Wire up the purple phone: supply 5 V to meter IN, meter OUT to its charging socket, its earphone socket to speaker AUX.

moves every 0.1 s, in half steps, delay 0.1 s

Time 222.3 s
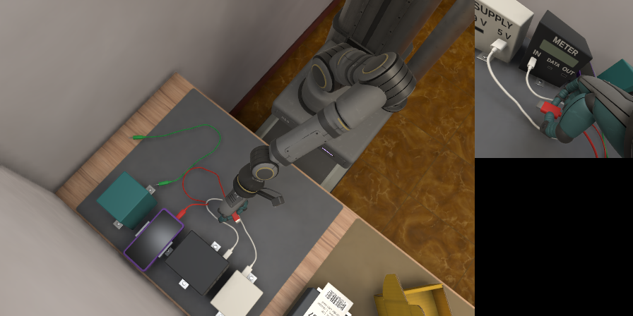C573 R499778293508599487411501454006t515525590i515549592m506538552e578692345

R471496491482570498500t501512494i502488493
R479498501471570498500t502514493i503487492
R488498507466566500500t502515492i502486491
R491498510460566502500
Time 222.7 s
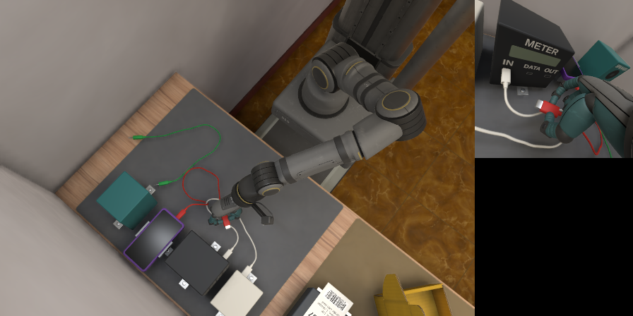C573 R494777291502598478400500490006t514525591i520549592m506538552e588706334

R493500511462564506500
R490502508462564508500t502511495i502490494e553586482
R487504505469564509500t501507497i501494497e547606476
R480508499476564509500
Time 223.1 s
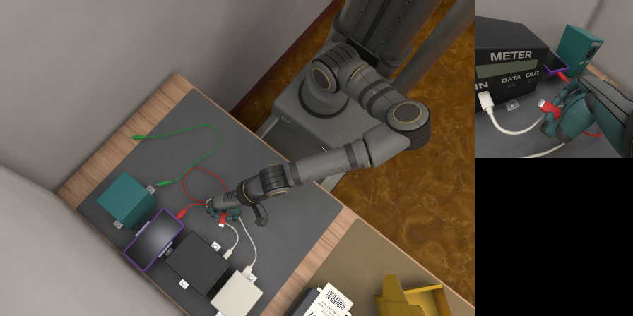C573 R493777292491592462402500521006t515526590i515549592m506538552e595715332

R476510494484560508500
R475512490491554505500t501508496i502492496
R478510491495542504500t501510496i502490495
R485508495t501511495i502489494
